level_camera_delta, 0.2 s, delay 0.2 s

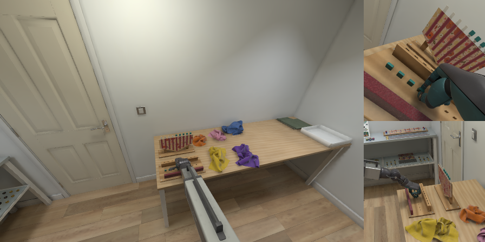R -33 866 676, -1 100 7, -24 -8 97, 0, tips 16 39 123, 16 60 122, 6 37 87, -9 31 78, -18 32 70. Base. Camera 1694, 0 51 86, 100 0 0

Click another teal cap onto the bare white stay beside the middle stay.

R501481499t502526487i504479492m500498496r500499495l502499495 B500500500
